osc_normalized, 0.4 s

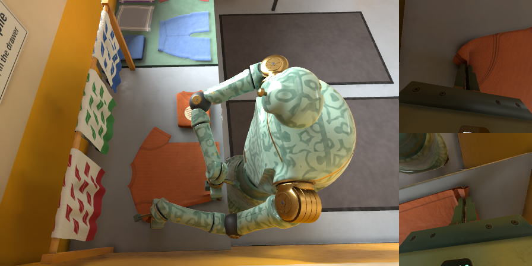R 292 161 826, -1 31 -95, -2 95 31, 5. L 567 244 817, 34 1 -94, 2 -100 0, 4. Base. Camera 353 328 1896, 1 -41 -91, -100 0 -1

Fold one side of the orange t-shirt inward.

[0.003, -0.046, 0.038, 0.311, 0.016, -0.013, 0.88, 0.000, 0.000, 0.000, 0.000, 0.000, 0.000, 0.88, 0.000, 0.000, 0.000]
